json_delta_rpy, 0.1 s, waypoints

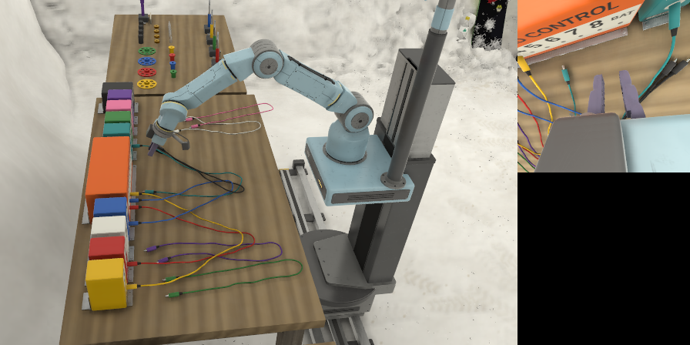R 769 33 98, 43 -3 -90, -6 -100 0, 21. Base. Camera 721 1466 1138, -18 -77 -62, -98 17 7

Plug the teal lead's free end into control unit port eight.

{"arm": {"position": {"x": -20.2, "y": 73.9, "z": -0.8}, "rotation": {"roll": 0.1, "pitch": 0.4, "yaw": -2.6}}, "base": {"forward": 0.0, "left": -0.3, "turn_left": 0.0}}
